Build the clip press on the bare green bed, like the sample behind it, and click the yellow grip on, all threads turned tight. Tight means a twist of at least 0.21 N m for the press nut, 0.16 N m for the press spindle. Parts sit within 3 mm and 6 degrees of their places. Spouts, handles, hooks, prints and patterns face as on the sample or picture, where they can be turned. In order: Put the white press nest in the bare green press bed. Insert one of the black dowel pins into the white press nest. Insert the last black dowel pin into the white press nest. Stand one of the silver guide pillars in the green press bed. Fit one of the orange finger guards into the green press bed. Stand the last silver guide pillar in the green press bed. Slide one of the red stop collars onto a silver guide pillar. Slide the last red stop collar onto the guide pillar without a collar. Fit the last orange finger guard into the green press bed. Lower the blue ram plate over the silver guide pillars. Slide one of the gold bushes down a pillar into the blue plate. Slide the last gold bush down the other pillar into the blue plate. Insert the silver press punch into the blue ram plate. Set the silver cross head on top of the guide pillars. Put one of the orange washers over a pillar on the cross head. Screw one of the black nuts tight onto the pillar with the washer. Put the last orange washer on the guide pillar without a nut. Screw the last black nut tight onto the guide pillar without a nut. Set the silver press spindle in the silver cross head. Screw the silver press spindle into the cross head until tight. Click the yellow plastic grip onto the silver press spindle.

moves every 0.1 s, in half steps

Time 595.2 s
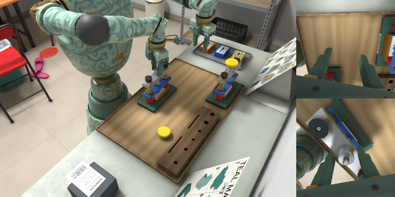C545 R505667455500600500546500411042e459587404 L556662492500600500563500422050e551633560

R497498501500392500500
R499498502500392500500
R499500502500392500500
R500500500500392500500
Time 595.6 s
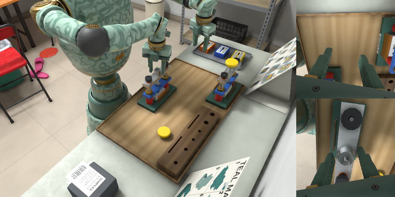C545 R505667455500600500598500481042e458595402 L556662492500600500563500422050e551633560

R500500500500392500500
R500500500500390500500
R498500499500392500500
R498500499500392500500
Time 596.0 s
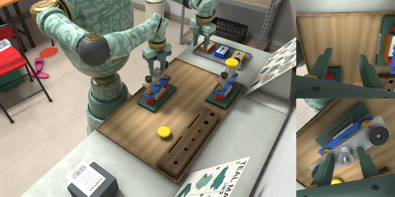C545 R505667455499600500582501557042e458602401 L556662492500600500563500422050e551633560

R499500502500392500500
R499500502501392498500
R500500500501390498500
R498500499500392500500
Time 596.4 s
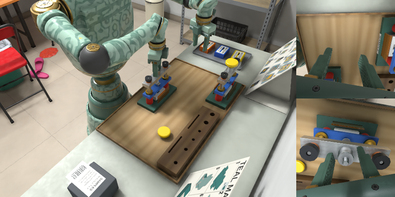C545 R505667455500600500516500599042e457609401 L556662492500600500563500422050e551633560

R499500502500392500500
R499500502500392500500
R500498500500398500500
R500498500500436500500
